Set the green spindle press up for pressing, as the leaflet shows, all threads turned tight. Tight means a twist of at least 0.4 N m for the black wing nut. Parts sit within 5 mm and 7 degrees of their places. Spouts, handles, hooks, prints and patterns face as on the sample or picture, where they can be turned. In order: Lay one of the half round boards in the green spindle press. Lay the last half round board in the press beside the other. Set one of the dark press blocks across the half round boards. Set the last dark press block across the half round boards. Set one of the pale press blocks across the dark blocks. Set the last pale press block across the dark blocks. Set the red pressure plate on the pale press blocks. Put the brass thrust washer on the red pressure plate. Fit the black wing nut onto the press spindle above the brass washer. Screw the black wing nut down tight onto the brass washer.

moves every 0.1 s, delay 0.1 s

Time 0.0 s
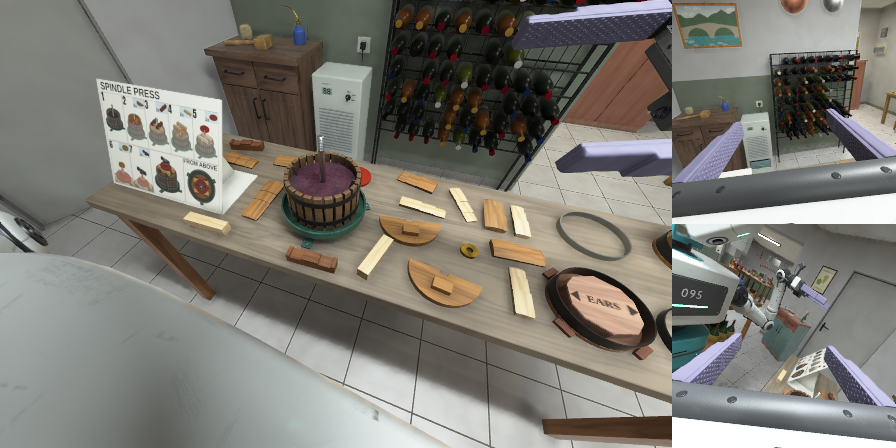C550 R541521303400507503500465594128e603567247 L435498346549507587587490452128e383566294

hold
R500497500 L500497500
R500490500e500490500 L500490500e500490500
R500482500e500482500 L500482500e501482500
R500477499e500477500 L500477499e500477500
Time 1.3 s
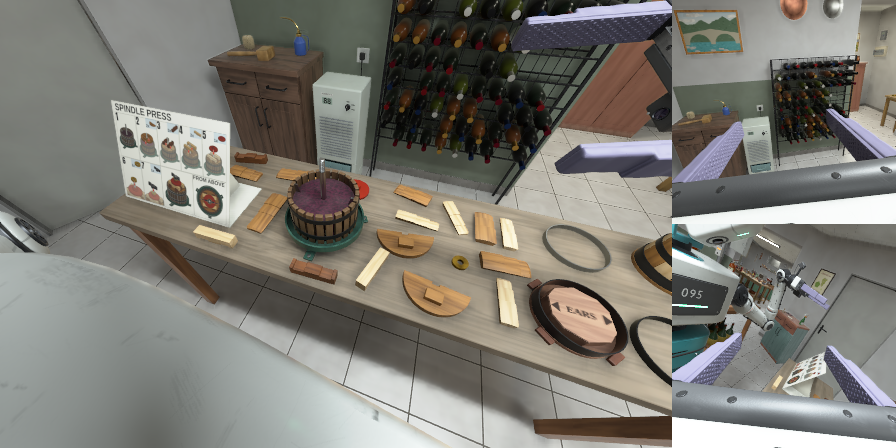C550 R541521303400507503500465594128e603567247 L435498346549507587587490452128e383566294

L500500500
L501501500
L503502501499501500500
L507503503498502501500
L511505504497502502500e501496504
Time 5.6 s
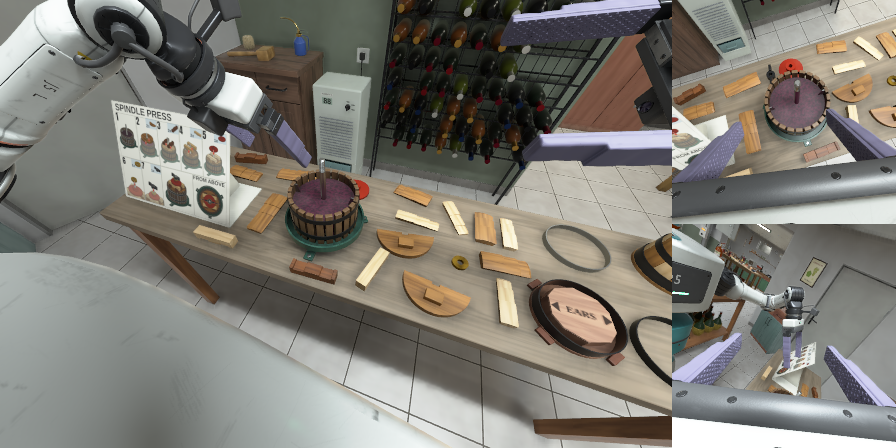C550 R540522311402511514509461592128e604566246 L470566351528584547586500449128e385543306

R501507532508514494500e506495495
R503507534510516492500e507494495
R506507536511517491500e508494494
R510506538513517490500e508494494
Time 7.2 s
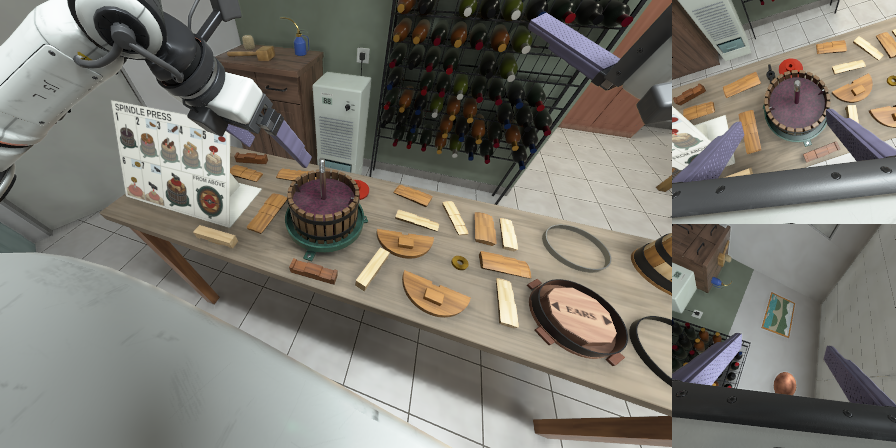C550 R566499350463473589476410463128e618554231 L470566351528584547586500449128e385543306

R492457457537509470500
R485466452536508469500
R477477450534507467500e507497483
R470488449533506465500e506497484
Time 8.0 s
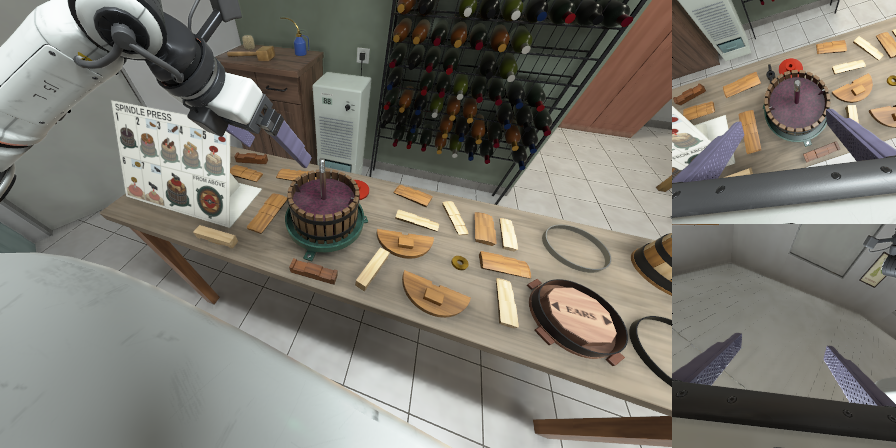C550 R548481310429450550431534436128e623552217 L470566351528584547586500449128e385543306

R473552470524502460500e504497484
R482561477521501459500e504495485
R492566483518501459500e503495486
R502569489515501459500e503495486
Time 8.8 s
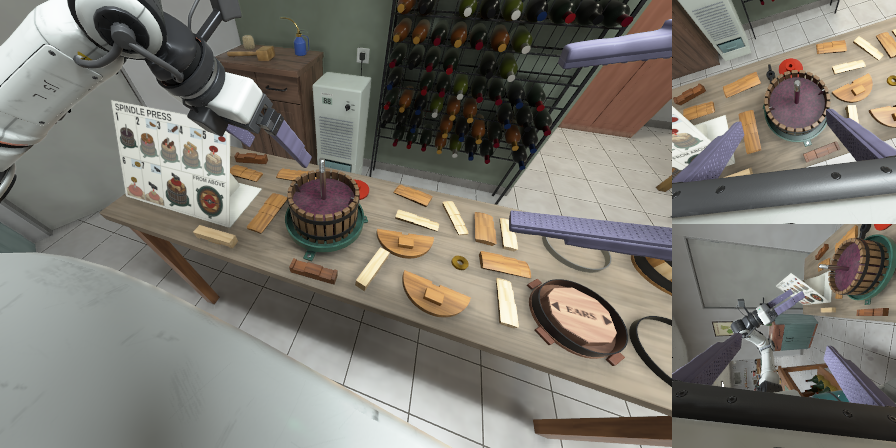C550 R541533293416531544525595480128e626549204 L470566351528584547586500449128e385543306

R546549500505504465500e501497488
R551542500503504467500e501495489
R553535499501505469500e501494490
R553527497500506471500e500495493
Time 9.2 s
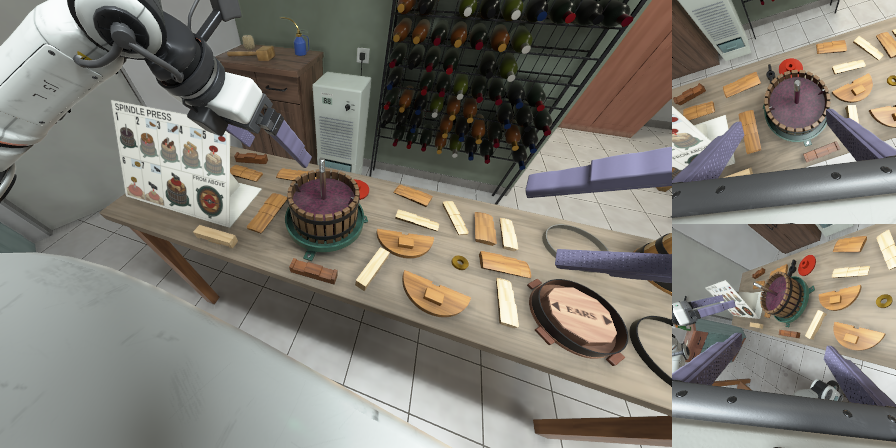C550 R561555292445566551569570484128e626547198 L470566351528584547586500449128e385543306

R552521496500506473500e500497493
R550515495500506476500e499497494
R547510493499506478500e500497492
R543506492498505480500e500496495
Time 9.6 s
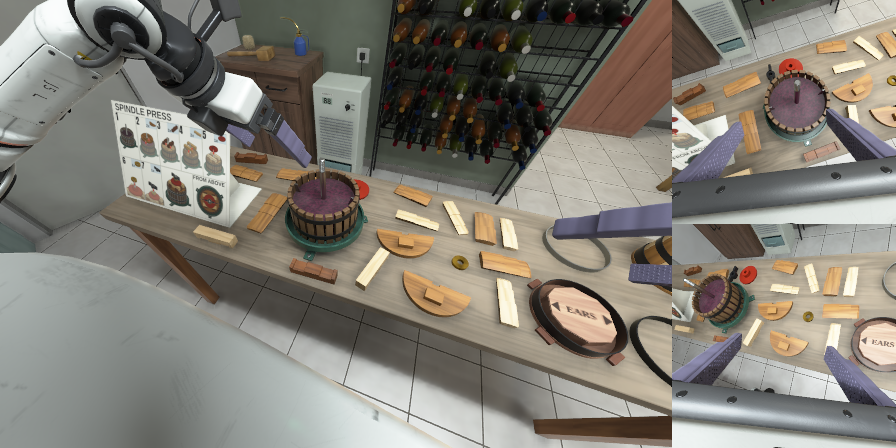C550 R583565290480582554590537477128e626545194 L470566351528584547586500449128e385543306

R538503492498505483500e500498496
R533500493499505486500e500500495
R527499493499505488500e500499497
R522498494499504490500
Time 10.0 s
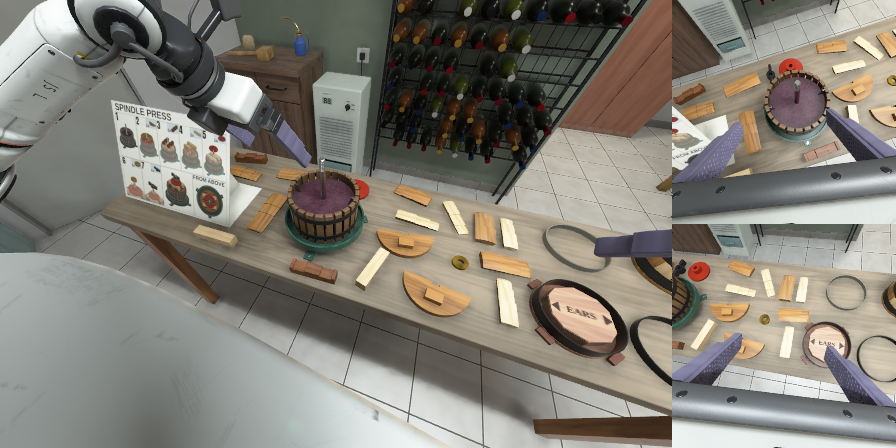C550 R601567287506585553594512470128e626544191 L470566351528584547586500449128e385543306

R517498495499503493500
R511499496499502495500
R506500498
hold
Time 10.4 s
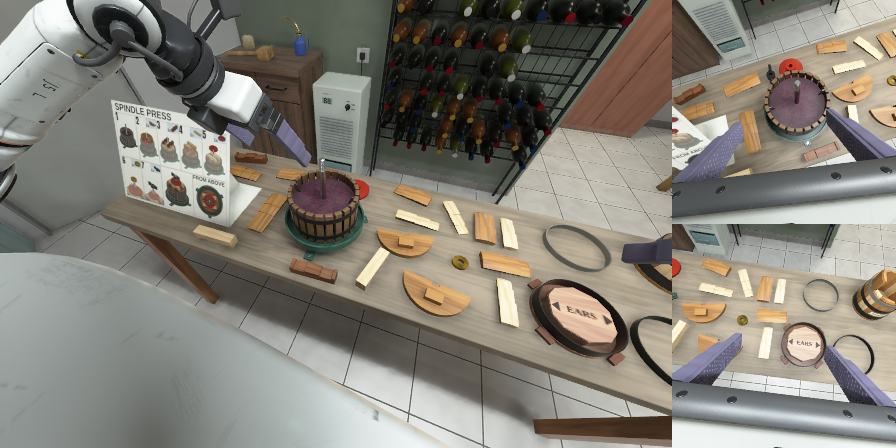C550 R608566285518584551594501465128e626543190 L470566351528584547586500449128e386543306

R500500500
hold
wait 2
B500500505
B500500512
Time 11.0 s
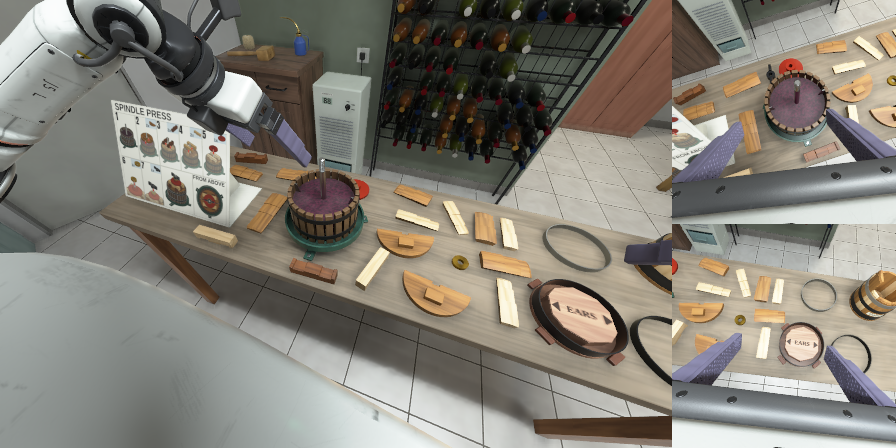C550 R609566284519584551594500465128e626543190 L470566351528584547586500449128e386543306

B500500520
L499500500 B500500528
B500500536
R499500501 L499500500 B500500543
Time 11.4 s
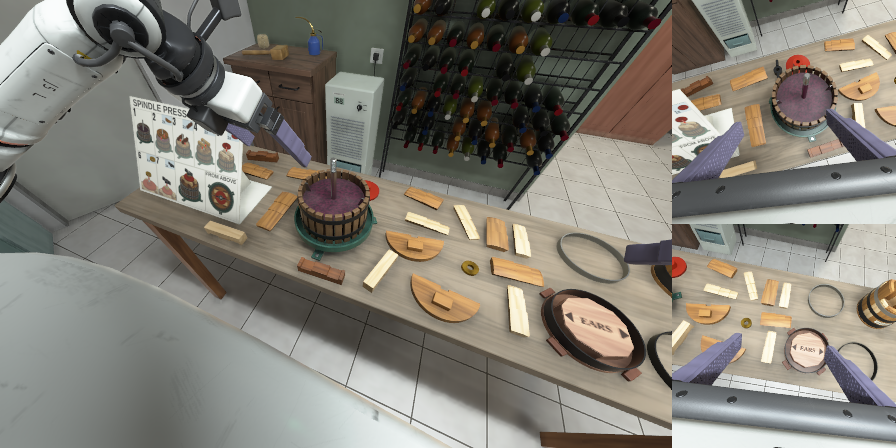C550 R609566284519584551594500465128e626543190 L470566351528584547586500449128e385543306

B500500549
L499500500 B500500555
B500500561
L499500500500499500500 B500500567
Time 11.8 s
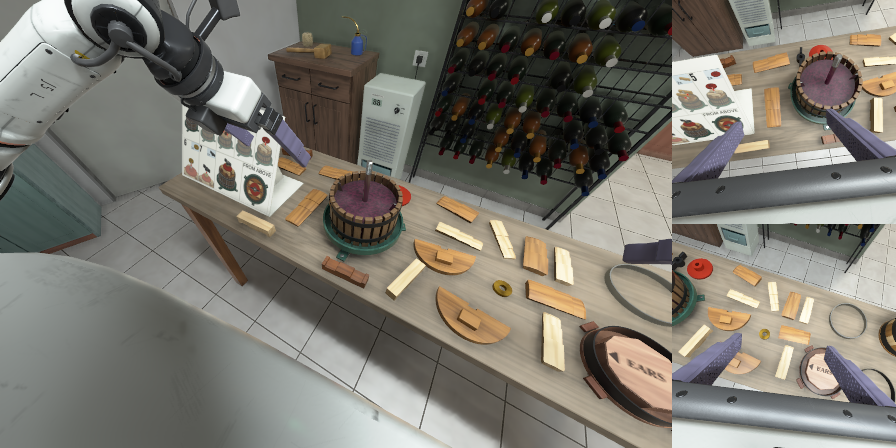C550 R609566285519584551594500465128e626543190 L470566351528584547586500449128e385543305

B500500571
B500500574
B500500577
R500500501 B500500580
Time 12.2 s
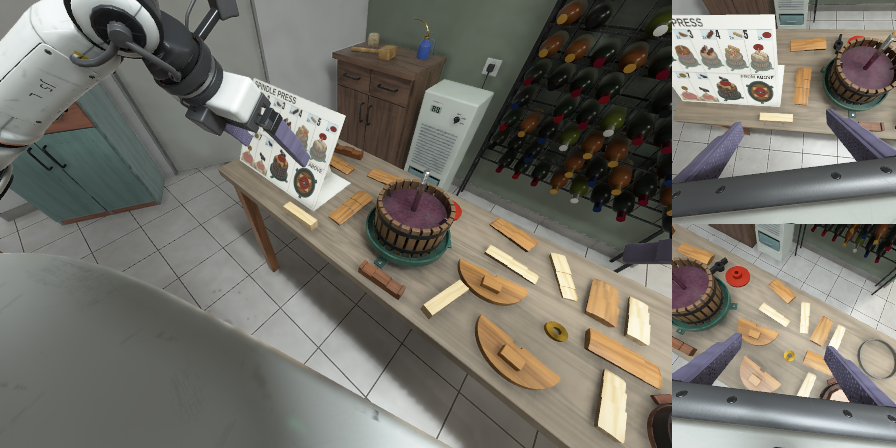C550 R609566285519584551594500465128e626543191 L469566351528584547586500450128e385543305

B500500581
B500500581
B500500581
B500500581
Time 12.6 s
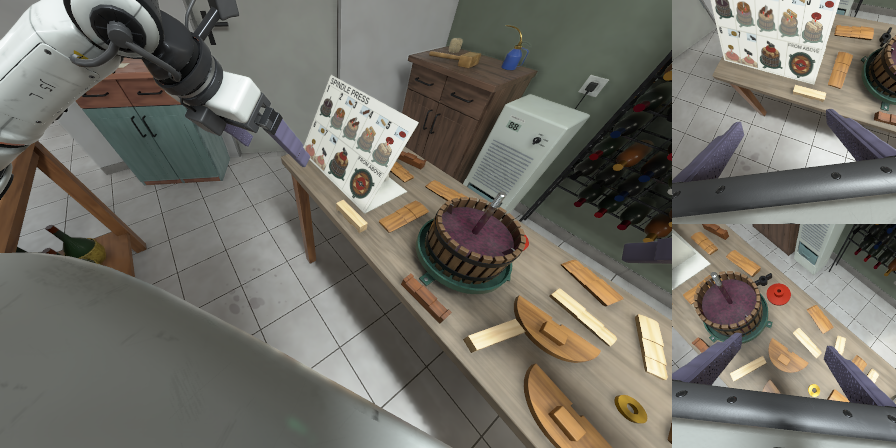C550 R609566285519584551594500465128e626543191 L469566351528584547586500450128e385543305

B500500579
B500500576
B500500572
B500500569
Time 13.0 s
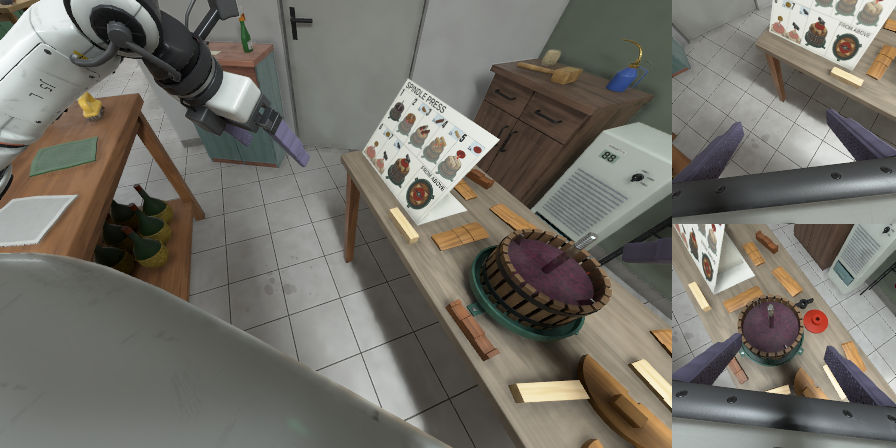C550 R609566285519584551594500465128e626543191 L469566351528584547586500449128e385543305

B500500564
R500500499 B500500559
B500500553
L501500500 B500500546
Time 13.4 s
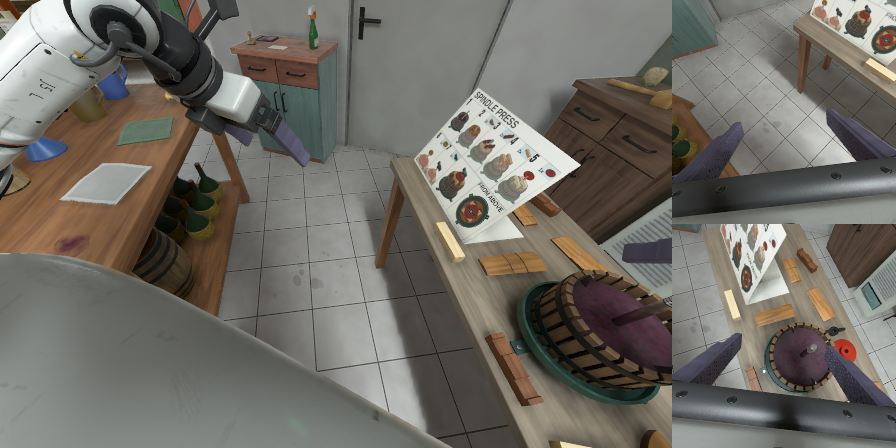C550 R609566285519584551594500465128e626543191 L469566351528584547586500449128e385543305

B500500539
B500500532
B500500525
R500500499 B500500517
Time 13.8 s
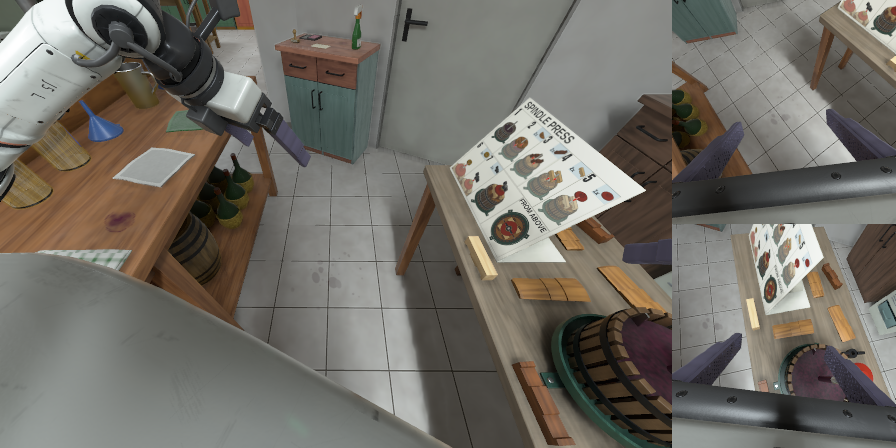C550 R609566285519584551594500465128e626543191 L470566351528584547586500449128e385543306

R501500498 L501500500500501500500 B500500508
R501500499 B503500502
B510500500
B521500500
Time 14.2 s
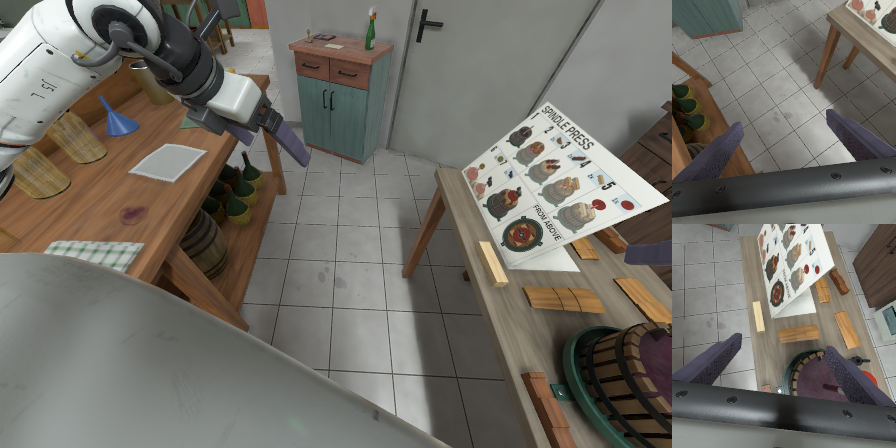C550 R609566284519584551594500465128e626543190 L470566351528584547586500449128e385543306

B533500500
B543500500
L501501501 B551500500
B557500500
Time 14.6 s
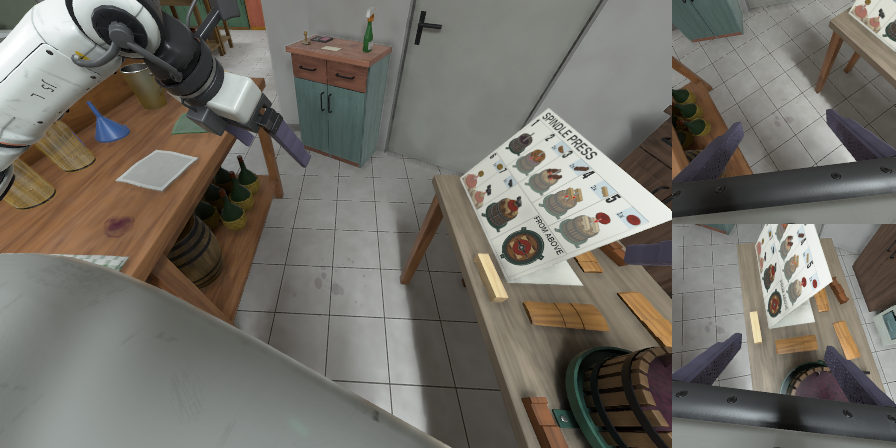C550 R609566284519584551594500465128e626543190 L470566351528584547586500449128e385543306

B562500500
B564500499
B565500499
B563500500
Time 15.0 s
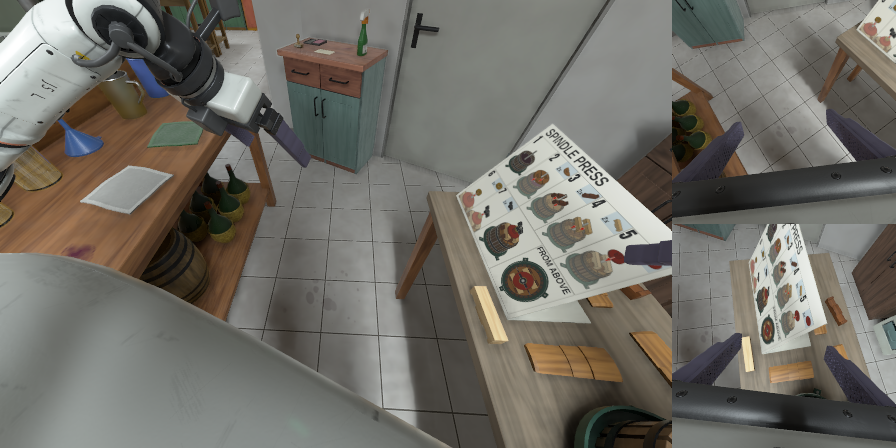C550 R609566284519584551594500465128e626543190 L470566351528584547586500449128e385543306

B559500500
B554500500
B547500500
B538500500
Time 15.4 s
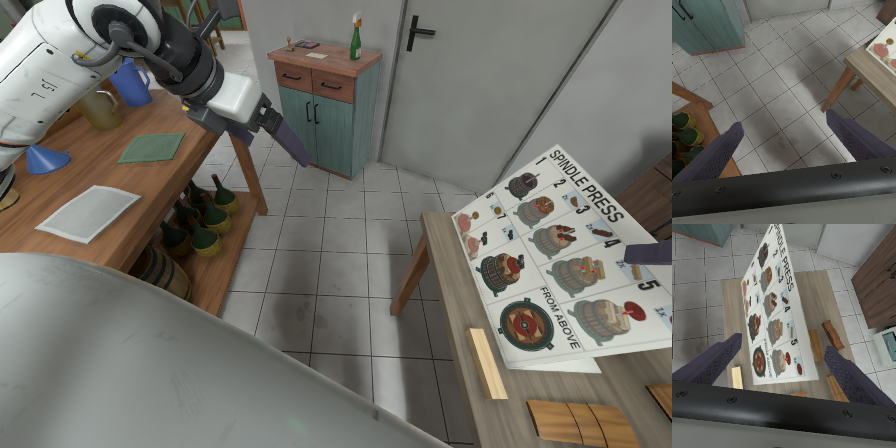C550 R609566284519584551594500465128e626543190 L470566351528584547586500449128e385543305

B527500500
B516500500
hold
B500500496
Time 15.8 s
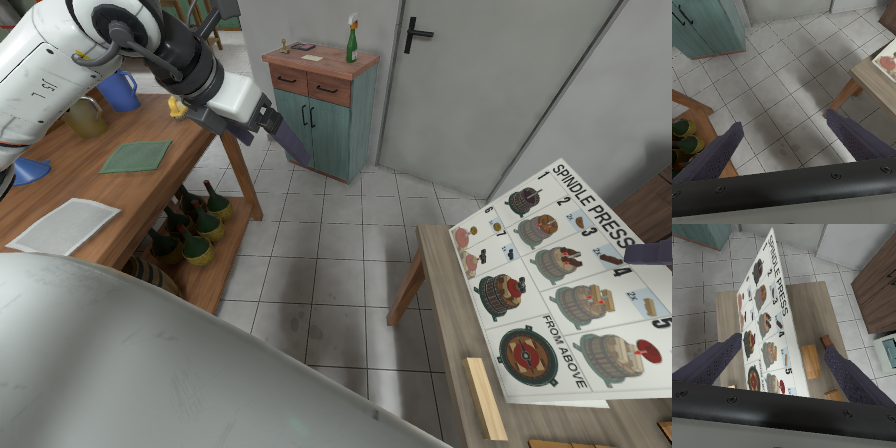C550 R609566284519584551594500465128e626543190 L470566351528584547586500449128e385543305

B499500490
B500500484
B501500477
L501500500 B501500471
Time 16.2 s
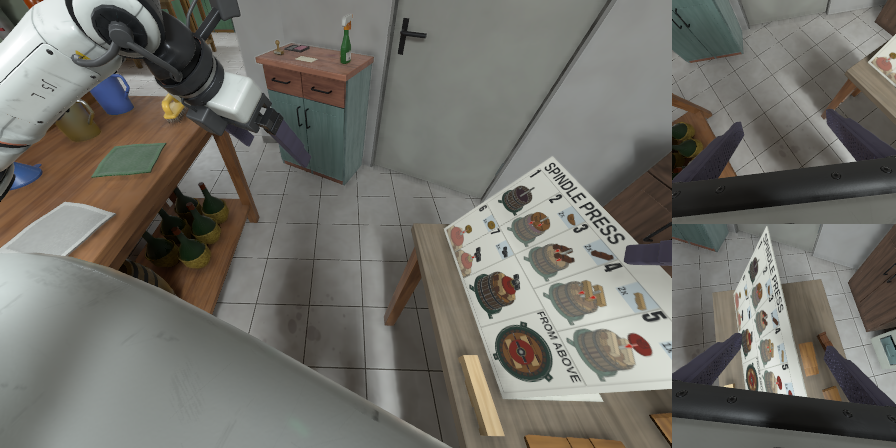C550 R609566284519584551594500465128e626543190 L470566351528584547586500449128e385543306

R501500499 B501500465
B500500459
B500500454
L501500500 B500500449
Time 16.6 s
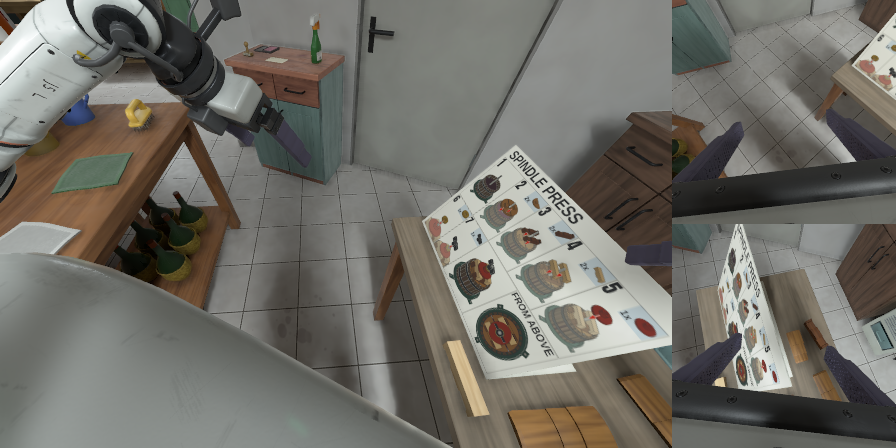C550 R609566284519584551594500465128e626543189 L470566351528584547586500449128e386543306

B500500443
R500500499 B500500438
B500500435
B500500431
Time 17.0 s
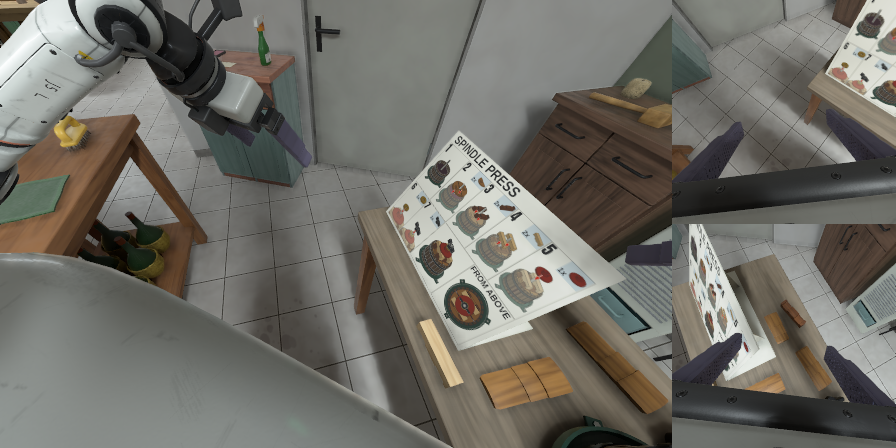C550 R609566284519584551594500465128e626543189 L470566351528584547586500449128e386543306

B500500427
R500500500500501500500 B500500424
B500500422
B500500420
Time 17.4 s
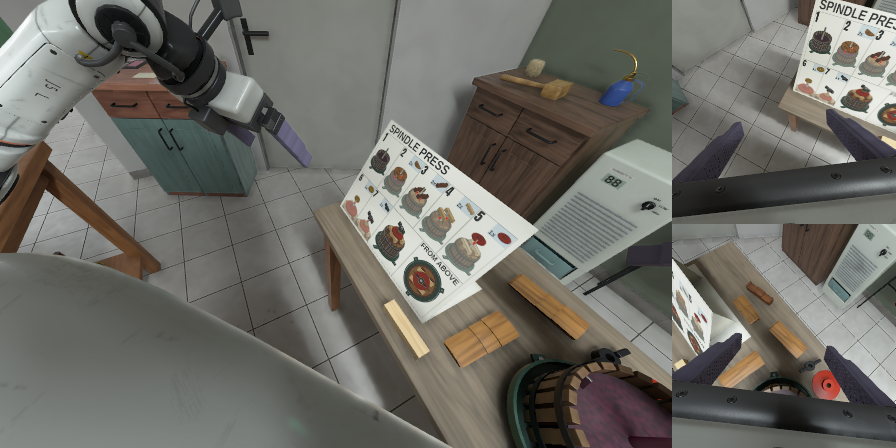C550 R609566284519584551593500464128e626543189 L470566351528584547586500449128e386543306

B500500418
B500500417
L501500500 B500500417
B500500417
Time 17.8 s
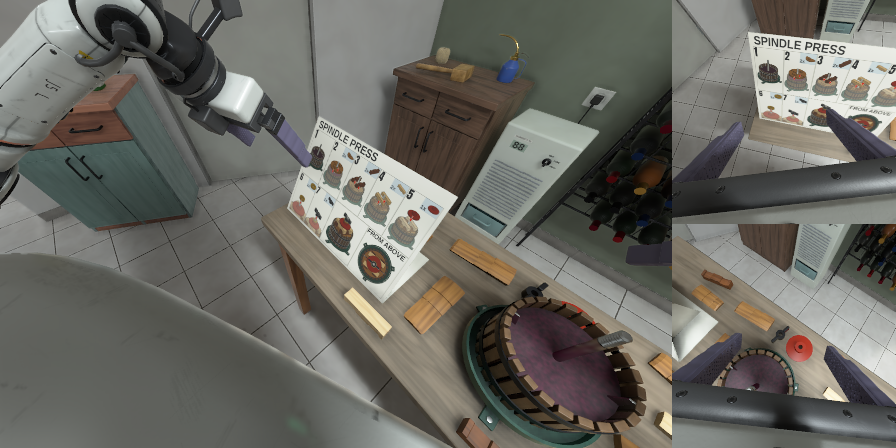C550 R609566284519584551593500464128e626543189 L470566351528584547586500449128e386543306

B500500417
B500500418
B500500420
B500500422
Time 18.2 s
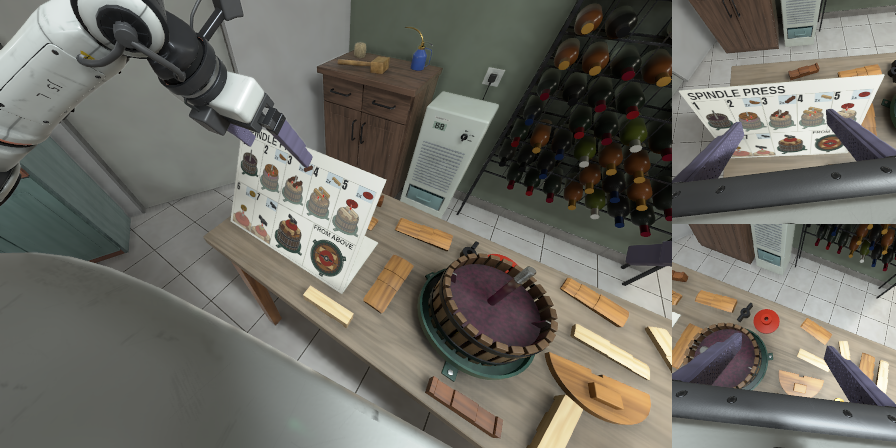C550 R609566284519584551593500464128e626543189 L471566351528584547586500449128e386543306

B500500424
B500500427
B500500430
L499499500 B500500434
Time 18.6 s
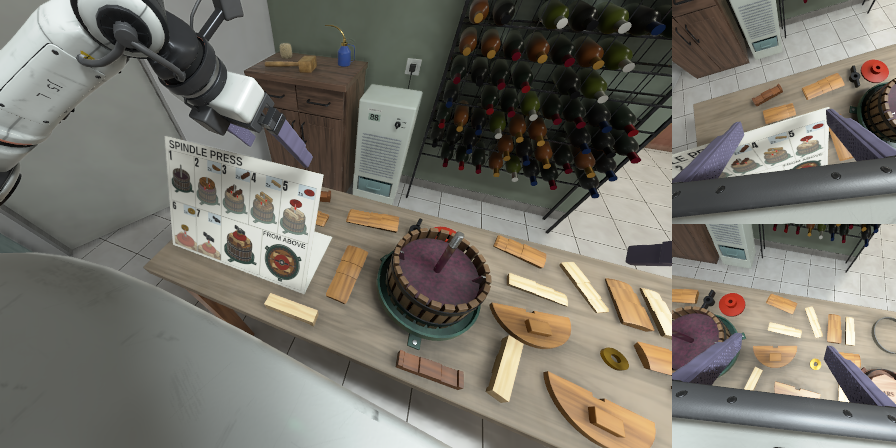C550 R609566284519584551593500464128e626543189 L471566351528584547586500449128e386544306

B500500438
B500500443
B500500448
R500500501 B500500453
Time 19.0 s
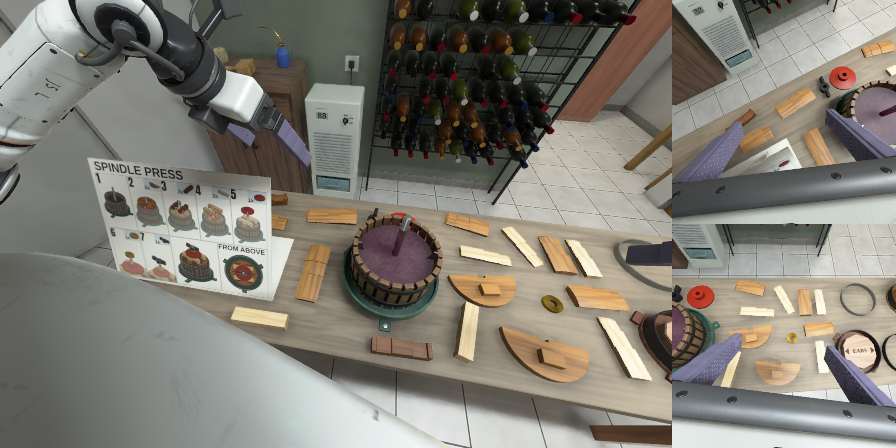C550 R609566284519584551593500464128e626543189 L470566351528584547586500449128e386543306

B500500458
B500500464
L499500500 B500500470
B500500476
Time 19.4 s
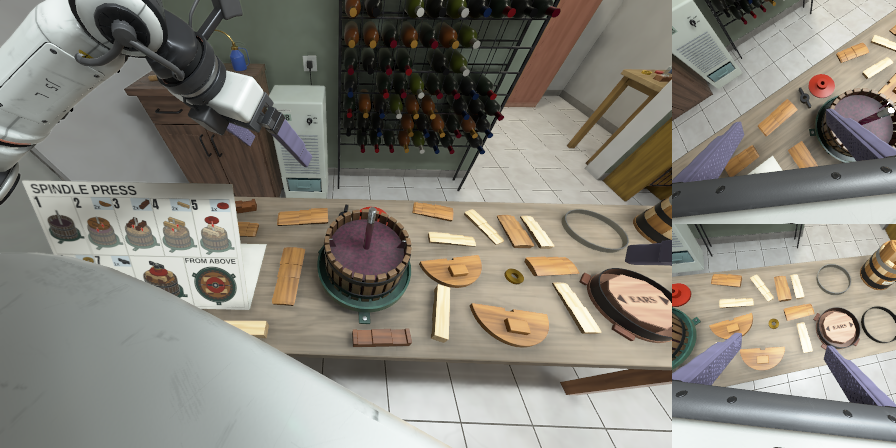C550 R609566284519584551593500464128e626543190 L470566351528584547586500449128e386543306

B500500483
R499500501 L499500500 B500500489
hold
hold
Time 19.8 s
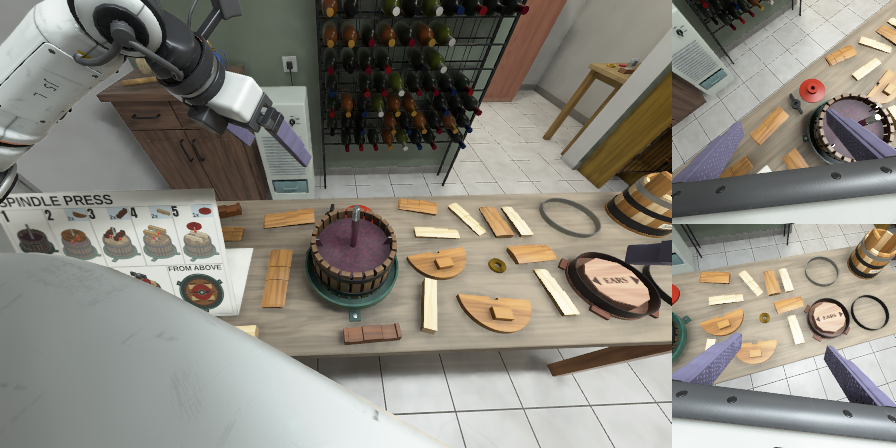C550 R609566284519584551593500464128e626543190 L470566351528584547586500449128e386543306

hold
R500500500500499500500
hold
hold
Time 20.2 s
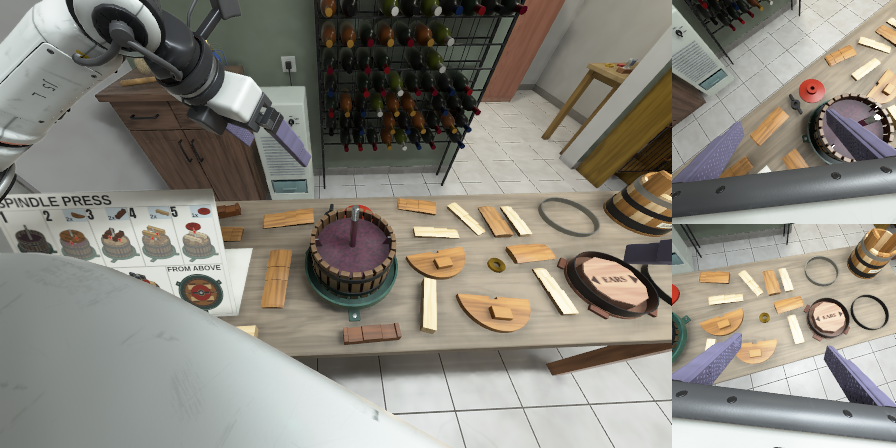C550 R609566285519584551594500465128e626543190 L470566351528584547586500449128e385543306

hold
R497509501499499500460
R493520503499497500460
R489533506499495500460
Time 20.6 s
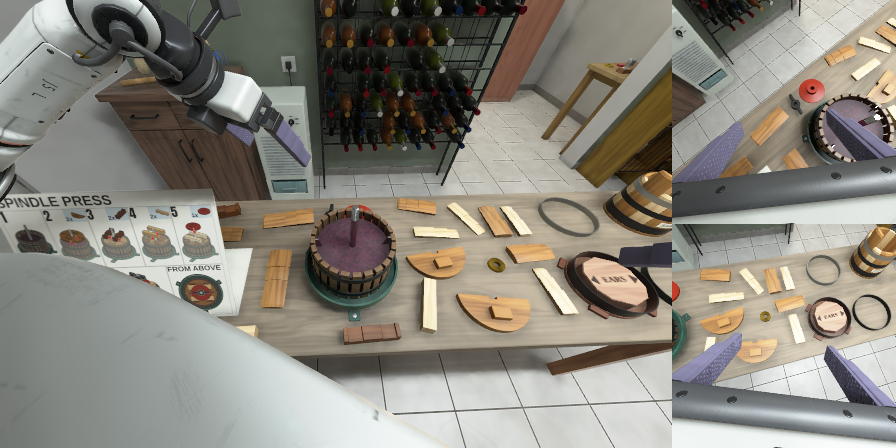C550 R608569285518584551594500466128e626543190 L470566351528584547586500449128e385543306

R486542507498494500500
R484548508498494501460
R483550508498493501472
R483551507498493500500
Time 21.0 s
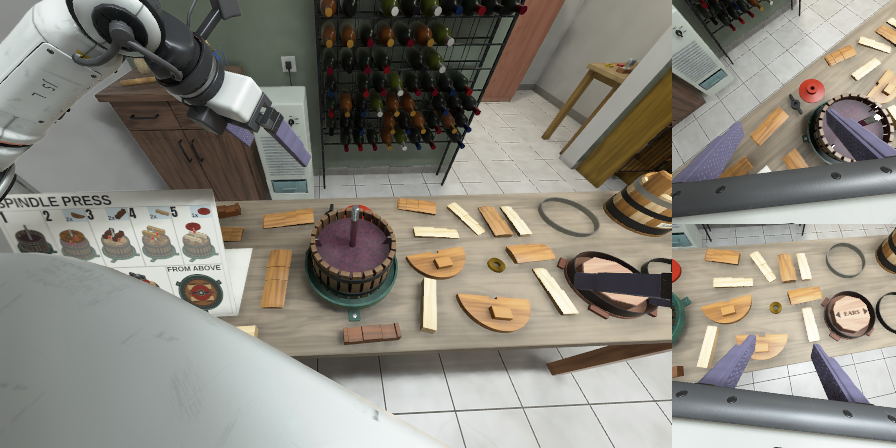C550 R602588288513586550597500475075e626548190 L470566351528584547586500449128e385543306

R483550508498493500500
R483550508498493501500
R484550508498493501500
R487547508499494501500
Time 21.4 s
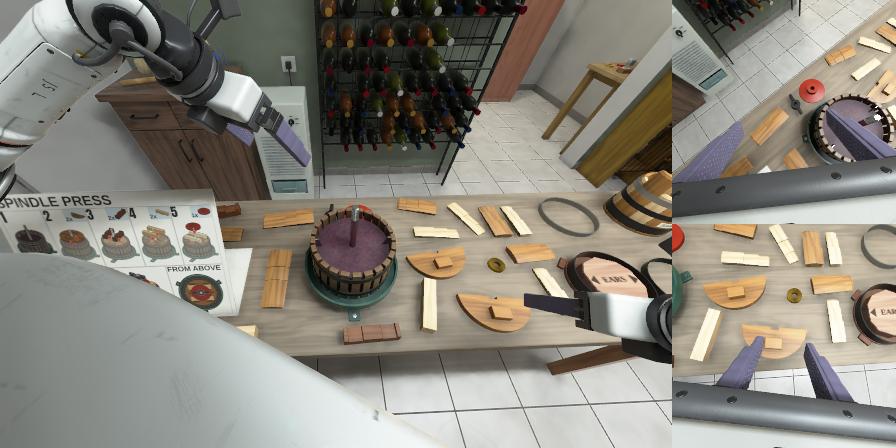C550 R594610292507588548599500485063e624557192 L470566351528584547586500449128e385543306

R491542508500496500500
R495532507500498500500
R498521506e497508505
R500511503e499502503
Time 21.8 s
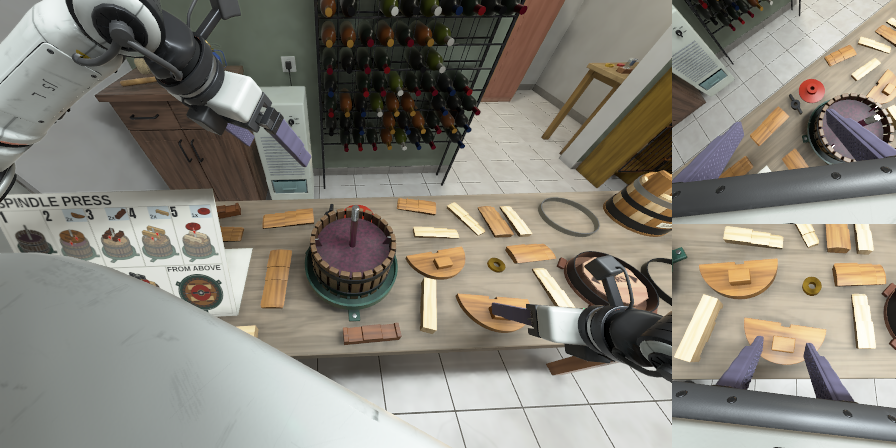C550 R591627295504588547600500491063e621566195 L470566351528584547586500449128e385543306

hold
hold
hold
hold
R501505501
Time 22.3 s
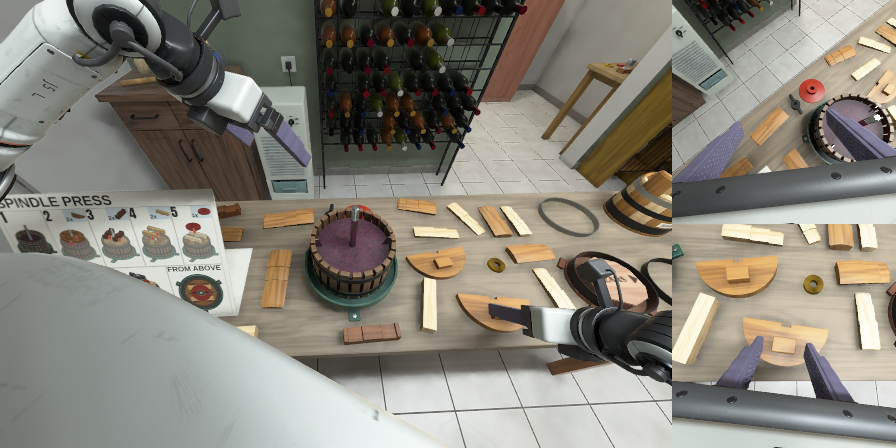C550 R591629296504588547600500491063e621566196 L470566351528584547586500449128e385543306

R501510503
R500513504
R500514504
R501513503
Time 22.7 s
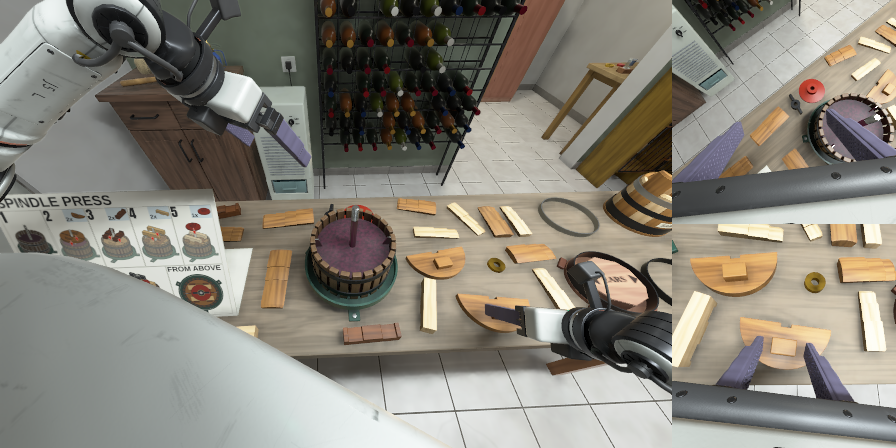C550 R591633297504588547600500491063e620568197 L470566351528584547586500449128e385543306

R501510502
R500505501
hold
R500500500
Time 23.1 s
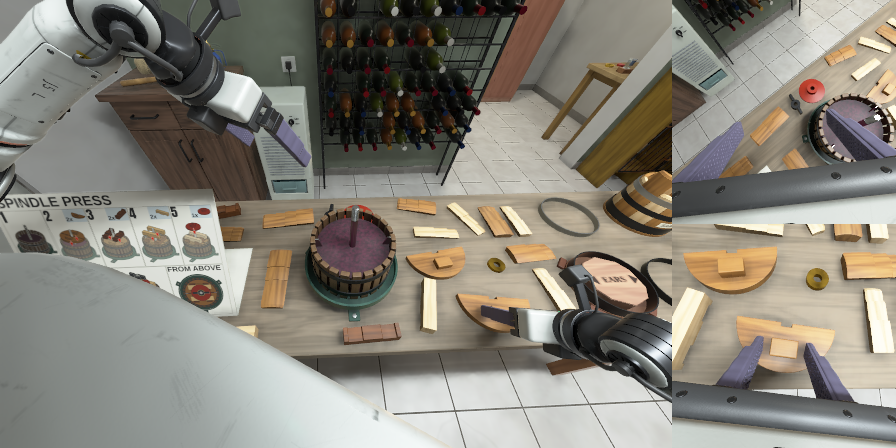C550 R591636298504588547600500491063e619570198 L470566351528584547586500449128e385543306

R500500500499500500460
R500500500499500500460
R500500500500500500460
hold
hold
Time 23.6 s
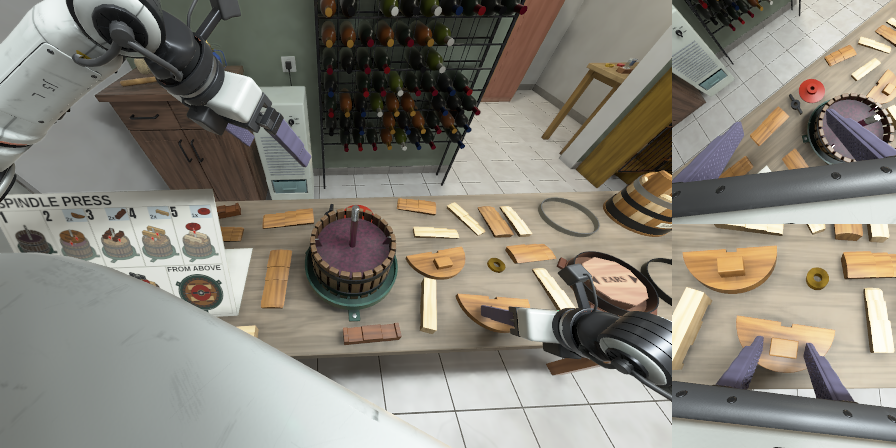C550 R591636298504588547600500491063e619570198 L470566351528584547586500449128e385543306

R500500500500500500460
R500500500500500500490
R500500500500500500490
R500500500500500500490
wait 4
R500490500
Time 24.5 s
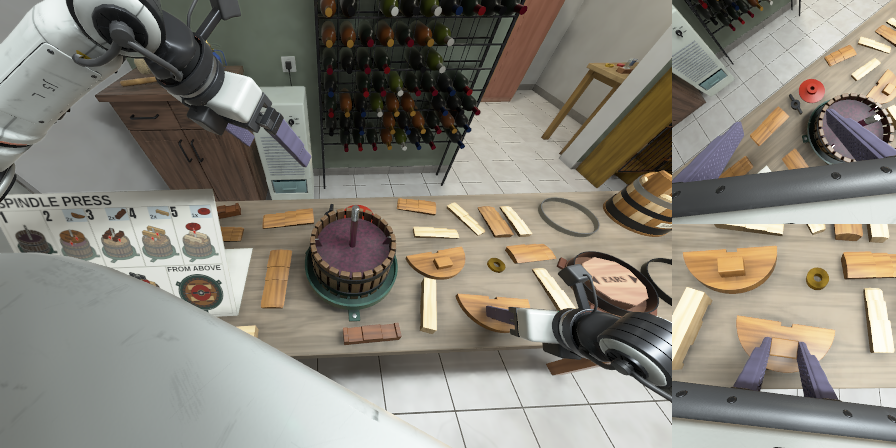C550 R591636298504588547600500491040e619570198 L470566351528584547586500449128e385543306

R499480500
R492470501
R481465501
R469465500500499500500
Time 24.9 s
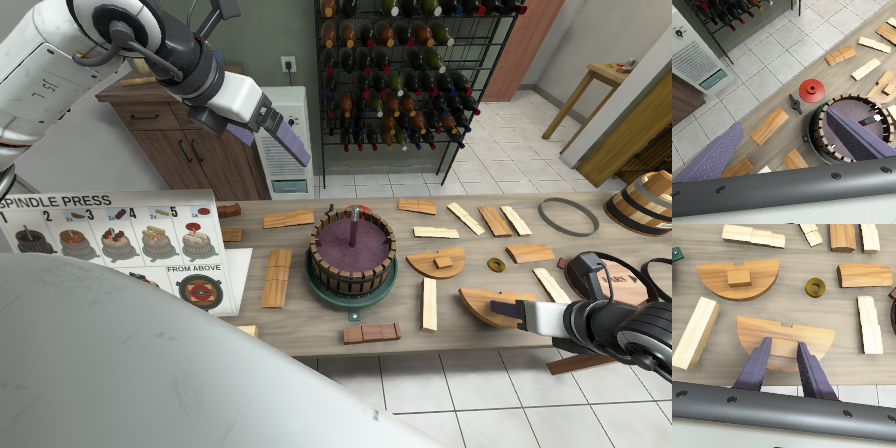C550 R589627298504588547600500491040e620568199 L470566351528584547586500449128e385543306

R460469500500498500500
R455472500500498500500
R454473500500498500500e491506539
R455472500500498500500
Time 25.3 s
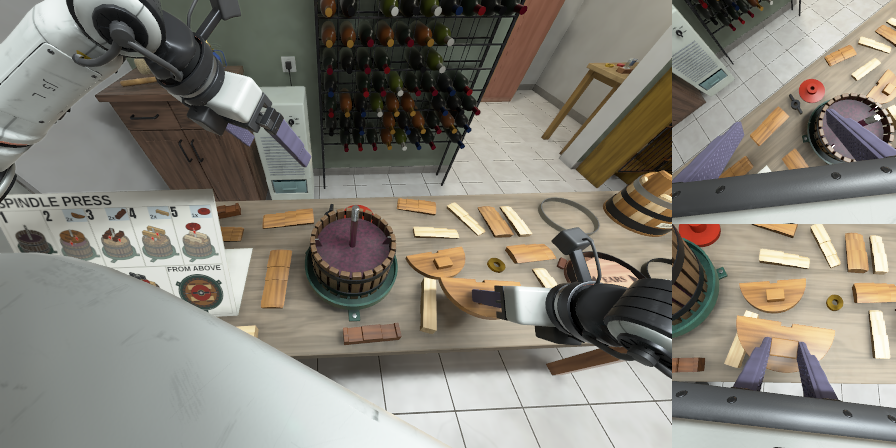C550 R571613298504588547600500493040e618570210 L470566351528584547586500449128e385543306

R455472500500498500500
R455472500500498501500
R455472500500498501500e482485550
R455472501500498501500e484467552
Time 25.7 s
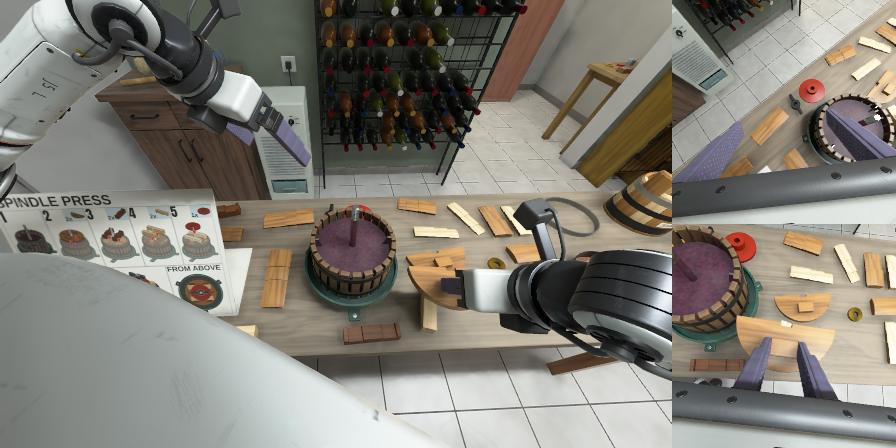C550 R551600298502588547600500496040e611571230 L470566351528584547586500449128e386543306

R454474502499498500500e482459552
R453478506499497500500e477457548
R452484511500497501500e471456542
R452493517500497501500e470461535
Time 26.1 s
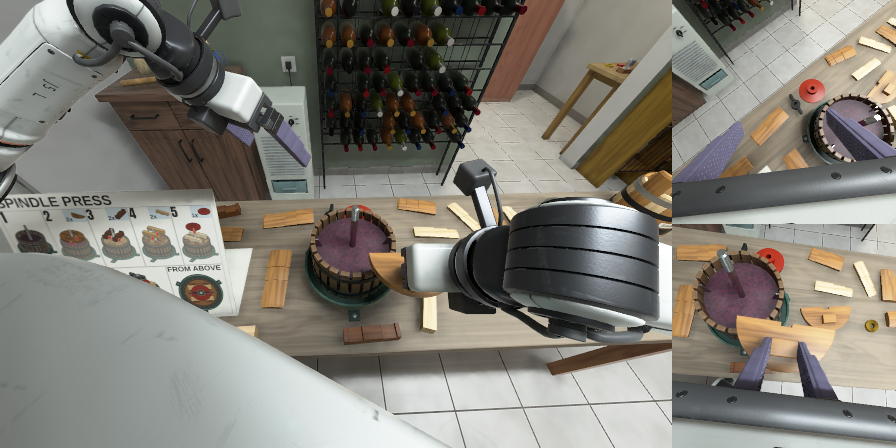C550 R531590300501588547600499499040e602555253 L470566351528584547586500449128e386543306

R455502523500497501500e468477528
R461511528
R469516529501498501500
R479515523501498501500
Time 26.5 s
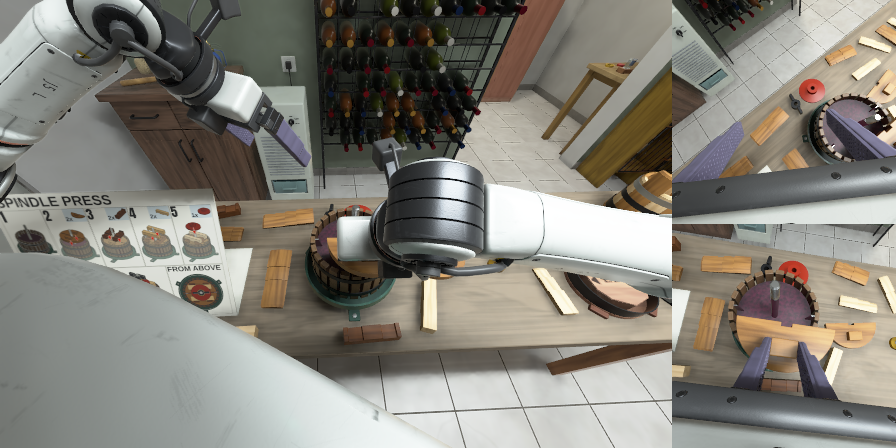C550 R513592310500589546600499502040e588544267 L470566351528584547586500449128e386543306

R487512515
R494507508
hold
hold
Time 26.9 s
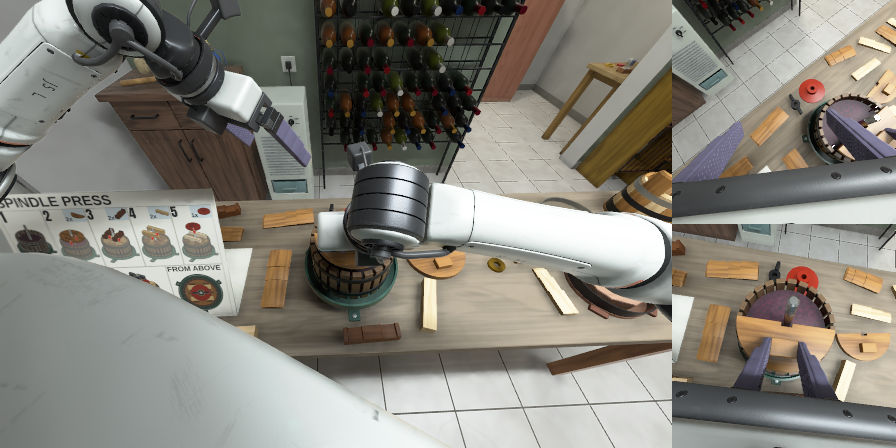C550 R508596316498588547600500503040e582547269 L470566351528584547586500449128e386543306

hold
R501502502
R501504504
R501508503
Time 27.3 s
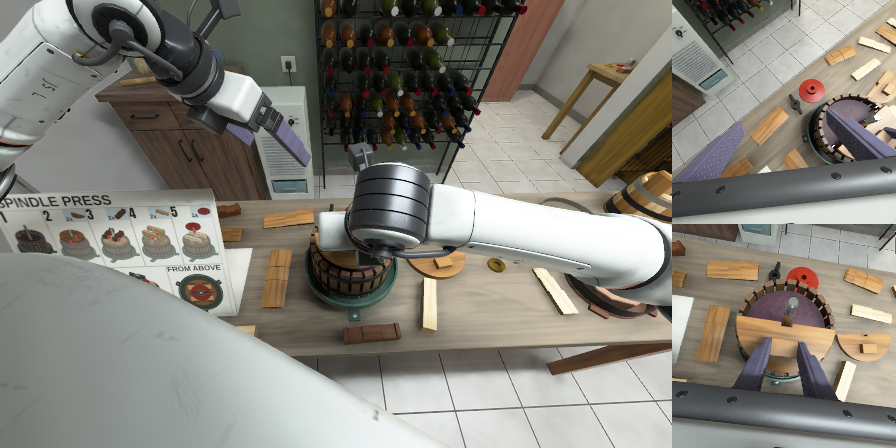C550 R508597317498588547600500503040e582547269 L470566351528584547586500449128e385543306

R500511501
R500512500
R500511500
R500512499
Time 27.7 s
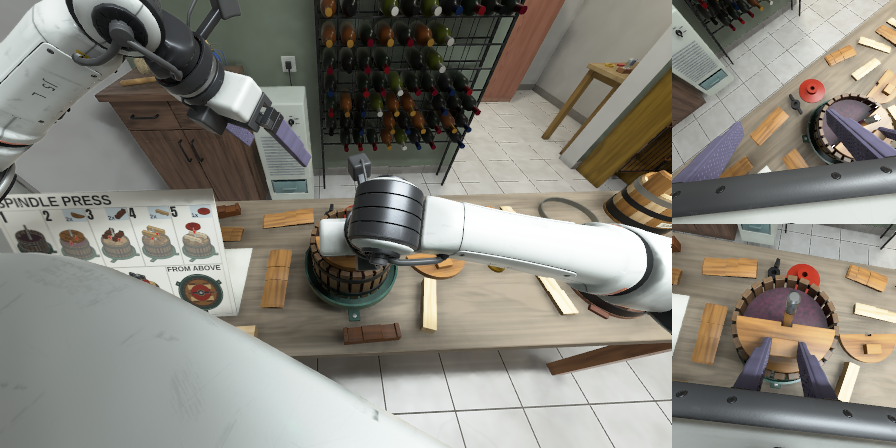C550 R508602317498588547600500503040e582549269 L470566351528584547586500449128e385543306

R500513499
R500510500
R500507501
R500504500
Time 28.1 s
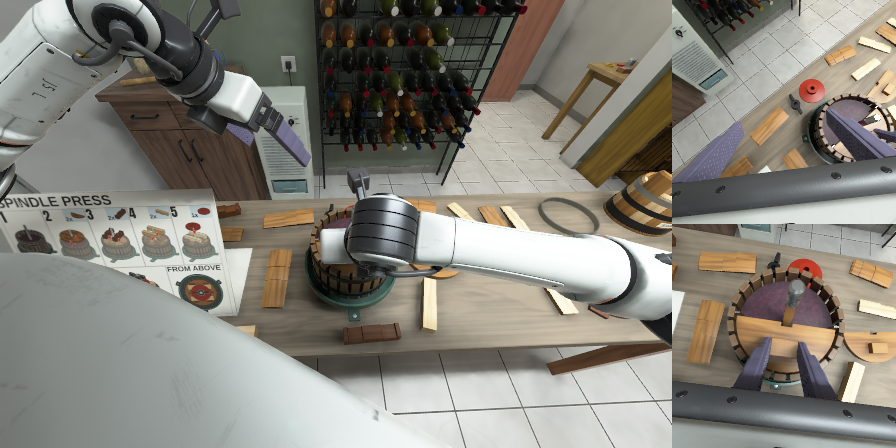C550 R508607317498588547600500503040e582552268 L470566351528584547586500449128e385543306

hold
R500501500500499500500
hold
hold
